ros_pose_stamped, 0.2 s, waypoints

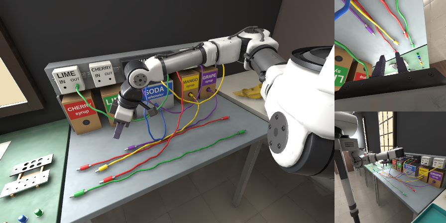R 643 246 158, 16 42 -89, -93 36 0, 28. Base. Camera 184 253 499, 77 -34 -54, -43 -90 -5
pose: {position: {x: 0.6433, y: 0.2463, z: 0.1580}, orientation: {x: -0.550, y: 0.803, z: 0.129, w: 0.191}}
gripper: {position: 0.0284}
base: {forward: 0.0000, left: 0.0000, turn_left: 0.000}

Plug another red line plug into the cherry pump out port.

pose: {position: {x: 0.6165, y: 0.2905, z: 0.1156}, orientation: {x: -0.614, y: 0.759, z: 0.135, w: 0.170}}
base: {forward: -0.0001, left: 0.0000, turn_left: 0.000}
